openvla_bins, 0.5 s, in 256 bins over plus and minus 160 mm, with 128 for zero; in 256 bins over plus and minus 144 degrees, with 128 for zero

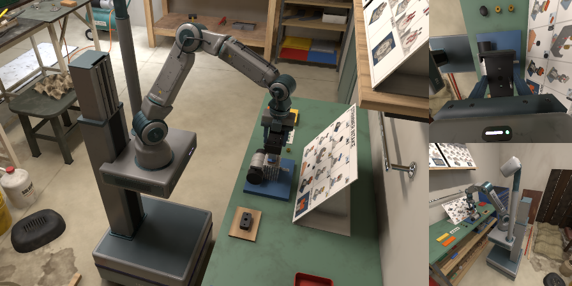R 220 -7 1269, 0 77 64, 96 18 -21, 58. Base. Camera 987, 0 -77 -63

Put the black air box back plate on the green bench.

129 80 107 128 128 128 123 128 128 128
